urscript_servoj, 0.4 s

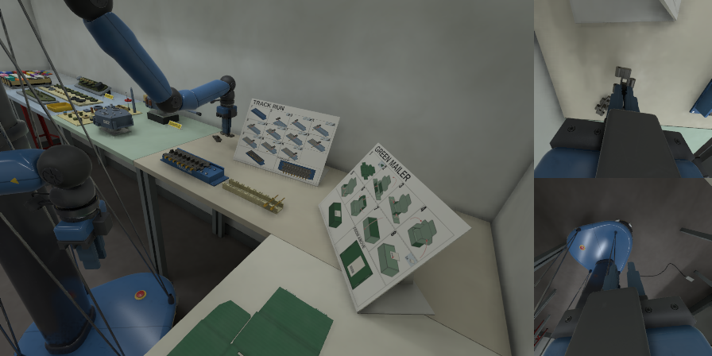R joints 2 -42 143 0 -101 -2, 186 -218 88, 0 0 -100, 0 -100 0, 18. L joints 48 30 72 0 -102 -93, 438 614 94, 0 0 -100, -70 -71 0, 7. Torso joints 719. Base. Camera 474 -652 547, 13 86 -49, 99 -10 9
servoj([0.0295, -0.7358, 2.4919, -0.0020, -1.7559, -0.0285]) # right
rq_move(206) # right
servoj([0.8428, 0.5275, 1.2571, 0.0012, -1.7840, -1.6167]) # left
rq_move(235) # left
set_torso([0.719])
set_base([0.000, 0.000, 0.0000])

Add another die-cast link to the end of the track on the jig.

servoj([0.0172, -0.7010, 2.4746, -0.0033, -1.7835, -0.0166]) # right
servoj([0.8304, 0.5499, 1.2030, -0.0054, -1.7598, -1.6055]) # left
rq_move(254) # left
set_base([-0.046, -0.008, 0.0036])
